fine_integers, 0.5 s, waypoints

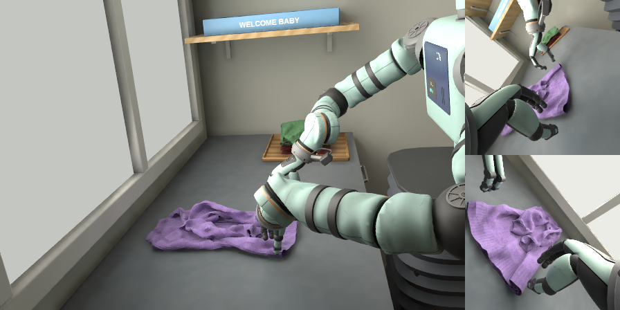R 437 -1 834, 0 0 -100, 99 14 0, 31, tips 12 17 105, 18 61 105, 4 62 106. L 444 212 837, 7 -17 -98, -38 91 -18, 34, tips 13 -16 105, 17 -63 105, 3 -63 105. Base. Camera 339 958 1290, 21 -92 -32, -98 -20 -9
43659,-96,83353,-20606,-23710,-56,3147,1235,1740,10468,1787,6115,10521,382,6179,10569,44369,21199,83707,-6015,30374,-2737,3414,1268,-1607,10467,1727,-6280,10497,337,-6283,10549,0,0,0

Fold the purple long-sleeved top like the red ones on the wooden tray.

43512,173,80964,-21028,-23323,11,3173,1251,1774,10468,1783,6089,10597,385,6199,10575,44561,18522,80924,-4474,30711,-2752,3409,1274,-1663,10481,1723,-6231,10532,340,-6221,10538,12,1,-1
